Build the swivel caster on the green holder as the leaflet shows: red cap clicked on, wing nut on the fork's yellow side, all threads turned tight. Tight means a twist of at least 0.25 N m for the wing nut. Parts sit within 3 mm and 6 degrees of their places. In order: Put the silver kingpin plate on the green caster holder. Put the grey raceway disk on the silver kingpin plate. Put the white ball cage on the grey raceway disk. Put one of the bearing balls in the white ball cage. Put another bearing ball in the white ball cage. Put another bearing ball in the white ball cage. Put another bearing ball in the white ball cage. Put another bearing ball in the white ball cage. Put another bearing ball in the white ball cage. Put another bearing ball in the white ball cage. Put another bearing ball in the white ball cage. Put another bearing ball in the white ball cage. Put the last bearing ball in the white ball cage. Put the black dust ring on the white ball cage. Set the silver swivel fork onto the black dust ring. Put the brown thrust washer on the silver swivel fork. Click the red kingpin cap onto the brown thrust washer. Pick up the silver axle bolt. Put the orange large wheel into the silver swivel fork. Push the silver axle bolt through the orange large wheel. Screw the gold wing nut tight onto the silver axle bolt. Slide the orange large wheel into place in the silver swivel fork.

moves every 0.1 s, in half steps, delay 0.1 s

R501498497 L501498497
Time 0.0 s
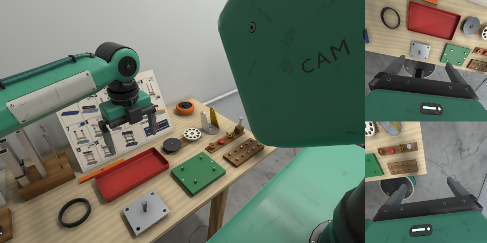C535 R587593426501600499576500565110e655541363 L462592355500600500576500565110e402549285

R501492497 L501494497
R501480497e498486504 L501480497e501484502
R499464496e498468504 L499464496e501468502
R499450496e498458504 L499450496e501456502
R499448496e498460504 L499450496e501456502
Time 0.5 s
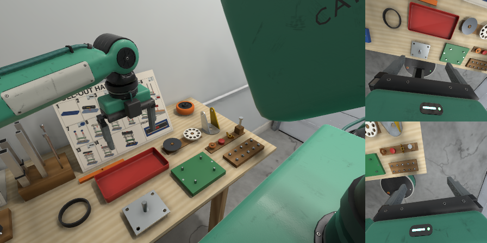C535 R586588426501600499576500565110e655538363 L462587355500600500576500565110e402545285

R501450497e498462504 L499450498e502458503
R501456497e498464504 L499458498e502462503
R501460497e498464504 L501462497e501464502
R501462497e498466504 L501464497e501466502
R501464497e499468506 L501464497e499466503
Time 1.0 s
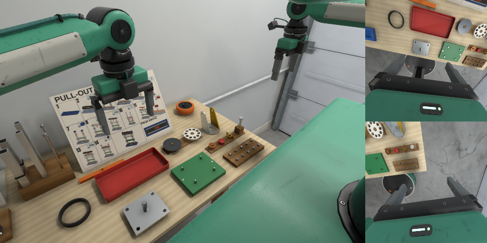C535 R587577426501600499576500565110e655527363 L462575355500600500576500565110e402534285

R501468497e499464506 L501468497e499466503
R499478496e499472506 L501480497e499474503
R499490496
L498498497
hold
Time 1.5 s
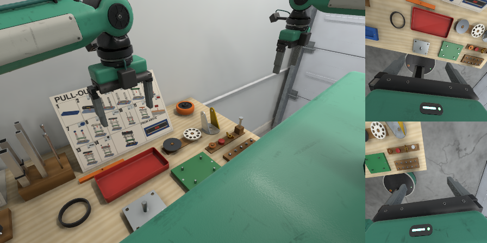C535 R587572426501600499576500564110e655519363 L462570355500600500576500565110e402527286

hold
hold
B500497500
B500489500
B499477500
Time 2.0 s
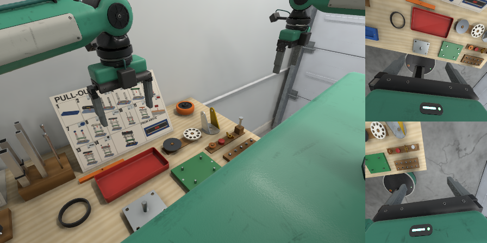C535 R587571426501600499576499565110e655519363 L462570355500600500576500565110e402527286

B499466500
B499455500
B498447499
B498441499
B498438499
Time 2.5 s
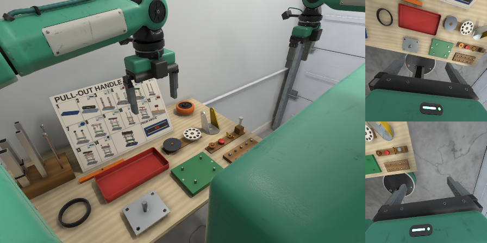C535 R607571442501600499577500564110e676519379 L483570372500600500576500565110e423527302

B498437500
B498438500
L499498496 B499442499
B499449499
B499458500
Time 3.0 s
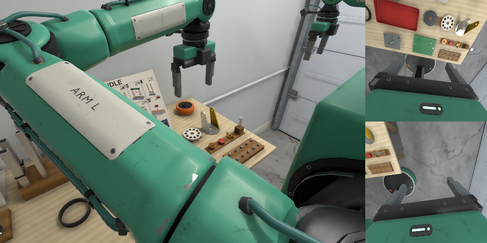C535 R630572460501600499577500564110e696519395 L506570390500600500576500565110e443527318

B499469500
B499480499
hold
hold
hold
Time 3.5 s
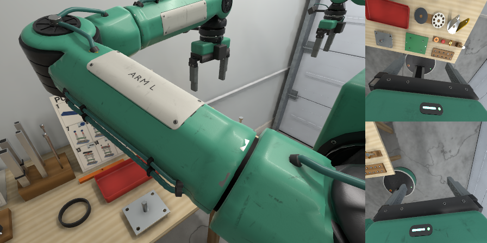C535 R640571467501600499577500564110e708519404 L515570397500600500576500565110e454527327

hold
hold
hold
hold
hold
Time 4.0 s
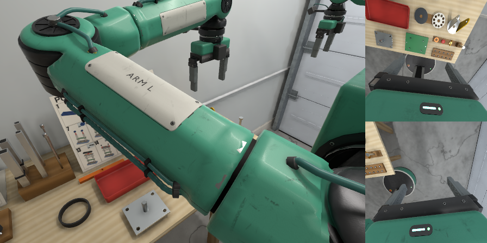C535 R640572467501600499577500564110e708519403 L515570397500600500576500565110e454527327

hold
hold
L499500496500500500495
L491510487
L480522475500500500488
